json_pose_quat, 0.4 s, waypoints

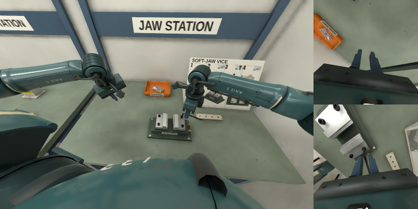R 457 -1 122, 1 -1 -100, 100 -6 1, 18. L 405 340 174, 36 11 -93, -76 61 -22, 24. Base. Head 20 46. Camera 105 28 520, 65 24 -72, 35 -94 0
{"right": {"position": [0.457, -0.001, 0.122], "rotation": [0.006, 0.729, 0.685, 0.002], "gripper": 0.018}, "left": {"position": [0.405, 0.340, 0.174], "rotation": [0.189, -0.443, 0.876, -0.032], "gripper": 0.024}, "base": [0.000, 0.000, 0.000], "head": [0.353, 0.803]}

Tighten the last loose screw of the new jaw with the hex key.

{"right": {"position": [0.467, -0.011, 0.147], "rotation": [0.002, 0.729, 0.685, 0.005]}}
